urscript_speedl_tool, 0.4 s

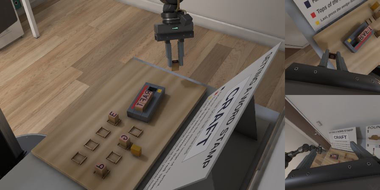R -263 202 387, 92 34 18, 6 34 -94, 110. L 86 589 743, 6 90 -43, -99 0 -15, 23. Camera 680, -2 70 71, 100 3 0

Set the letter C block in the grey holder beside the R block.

speedl(in_tool([0.000, 0.000, 0.000, 0.00, 0.00, 0.00]), a=5) # right
rq_move(0) # right
speedl(in_tool([0.046, 0.044, -0.008, 0.67, -0.03, -1.20]), a=5) # left
rq_move(255) # left
